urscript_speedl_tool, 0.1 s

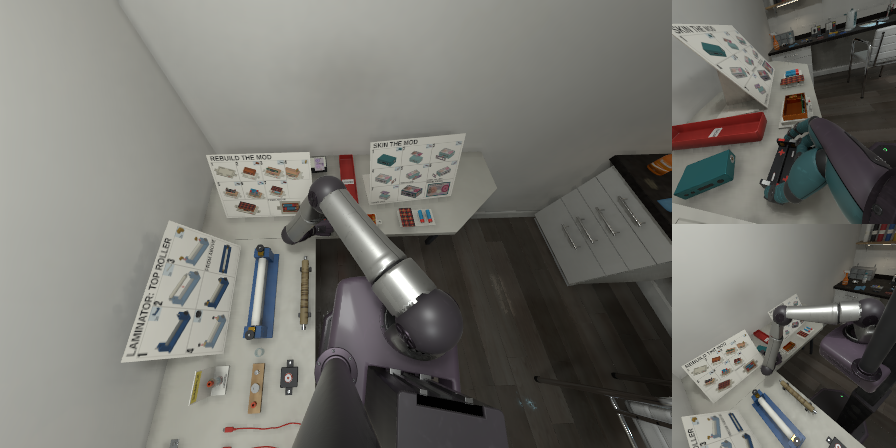R -28 914 497, 14 64 75, 98 0 -19, 51, tips 15 2 125, 16 93 126, 6 44 65, -10 40 58, -21 40 52. Base. Camera 1770, 0 89 45, 100 0 0

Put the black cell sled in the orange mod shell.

speedl(in_tool([0.016, 0.000, -0.012, 0.00, 0.00, 0.00]), a=5)
rq_move(159)
set_thumb([0.000, 0.000, 0.000])
set_index([0.000, 0.000, 0.000])
set_middle([0.000, 0.000, 0.000])
set_ring([0.000, 0.000, 0.000])
set_little([-0.003, 0.008, -0.009])
set_base([0.000, 0.000, 0.00])
